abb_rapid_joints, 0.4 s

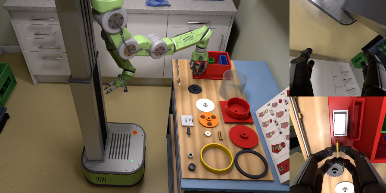R joints -33 20 37 35 36 -110 69, 528 92 919, 2 2 -100, 100 -1 2, 0, tips 18 -8 146, 18 8 147, -18 6 147, -18 -7 146. L joints -3 -31 23 34 147 64 -151, -3 257 591, -44 24 -87, -80 -55 25, 126, tips 18 74 147, 18 -74 147, -18 -74 147, -18 74 147. Torso joints 827. Base. Camera 255 -1187 1939, -2 71 -70, 100 4 1
T_ROB_R: MoveAbsJ [-32.6,20.5,36.9,34.7,36.1,-110.5,69.3], vmax, fine, tool0;
T_ROB_R: g_MoveTo 0.4;
T_ROB_R: Set_thumb [18.4,-8.5,146.5];
T_ROB_R: Set_index [18.4,7.9,147.1];
T_ROB_R: Set_middle [-18.4,5.6,146.6];
T_ROB_R: Set_ring [-18.4,-7.2,146.2];
T_ROB_L: MoveAbsJ [-2.5,-31.5,23.2,34.4,146.9,63.8,-151.3], vmax, fine, tool0;
T_ROB_L: g_MoveTo 126.1;
T_ROB_L: Set_thumb [18.4,74.0,146.6];
T_ROB_L: Set_index [18.4,-74.1,146.5];
T_ROB_L: Set_middle [-18.4,-74.1,146.5];
T_ROB_L: Set_ring [-18.4,74.1,146.5];
Set_torso [827.3];
Set_base [0.0,0.0,0.0];

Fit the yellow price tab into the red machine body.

T_ROB_R: MoveAbsJ [-32.6,20.5,36.7,34.7,36.0,-110.5,69.3], vmax, fine, tool0;
T_ROB_R: g_MoveTo 11.3;
T_ROB_R: Set_thumb [18.4,-15.5,146.5];
T_ROB_R: Set_index [18.4,16.1,147.1];
T_ROB_R: Set_middle [-18.4,13.7,146.5];
T_ROB_R: Set_ring [-18.4,-13.3,146.1];
T_ROB_L: MoveAbsJ [-2.5,-31.5,23.3,34.5,146.9,63.9,-151.4], vmax, fine, tool0;
Set_base [-0.1,-0.2,0.0];
